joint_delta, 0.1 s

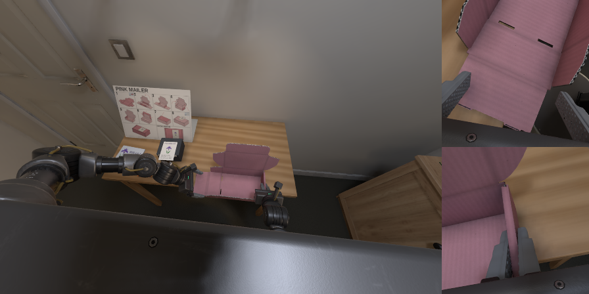R joints -17 14 -41 111 43 -40 0, 388 -174 825, 75 0 -66, 0 -100 0, 9. L joints 44 44 -96 106 -24 -19 46, 369 133 817, 12 -58 -80, -98 -22 1, 109. Torso joints 874. Base. Head 6 57. Camera 118 8 1557, 54 6 -84, 10 -99 0

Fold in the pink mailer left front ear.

R502498501496499496503491 L487461486557486333601500 B500500500 E499500
